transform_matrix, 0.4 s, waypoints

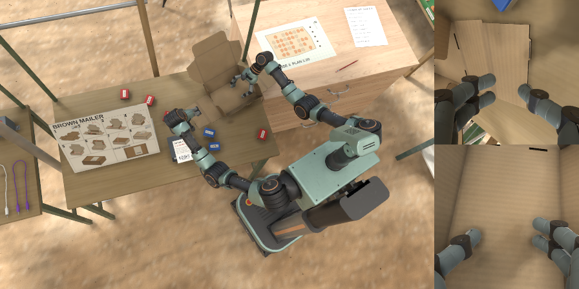R 642 -37 23, -2 55 -83, 98 15 8, 60, tips 0 -39 145, 12 38 146, -12 38 147. L 631 253 52, 19 -53 -83, 10 85 -52, 25, tips 0 22 145, 12 -20 146, -12 -20 146. Base. Camera 40 595 1601, 24 -22 -95, -54 -84 6
right matrix: -0.174 0.985 -0.017 0.642 0.818 0.154 0.555 -0.037 0.549 0.082 -0.832 0.023; gripper: 0.060; thumb: 0.000 -0.039 0.145; index: 0.012 0.038 0.146; middle: -0.012 0.038 0.147
left matrix: -0.978 0.099 0.186 0.631 -0.014 0.850 -0.527 0.253 -0.210 -0.518 -0.829 0.052; gripper: 0.025; thumb: 0.000 0.022 0.145; index: 0.012 -0.020 0.146; middle: -0.012 -0.020 0.146
base: 0.000 0.000 0.000

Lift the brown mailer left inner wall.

right matrix: -0.177 0.984 -0.001 0.643 0.821 0.148 0.551 -0.037 0.543 0.097 -0.834 0.005; gripper: 0.045; thumb: 0.000 -0.027 0.145; middle: -0.012 0.032 0.147
left matrix: -0.978 0.093 0.185 0.634 -0.018 0.851 -0.524 0.254 -0.206 -0.516 -0.831 0.048; gripper: 0.028; thumb: 0.000 0.023 0.145; index: 0.012 -0.022 0.146; middle: -0.012 -0.022 0.146
base: 0.000 0.000 0.001
